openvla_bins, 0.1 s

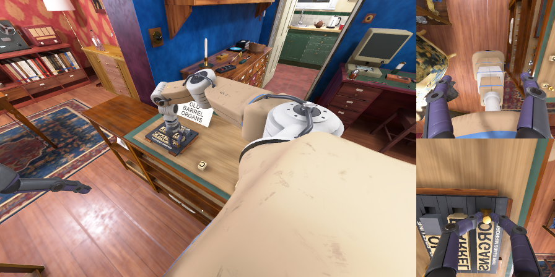R -172 31 767, 0 70 71, -55 60 -59, 8, tips 0 -11 145, 0 13 146. L -295 147 239, 0 71 71, 53 -60 60, 126, tips 0 75 146, 0 -74 147. Base. Head -58 45. Camera 614, 0 -70 -71

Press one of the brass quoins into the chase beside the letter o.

128 129 129 128 128 128 0 128 128 128 128 128 128 128 128 128 128 128 128 255 128 128 128 128 128 128 128 128 128 128 128
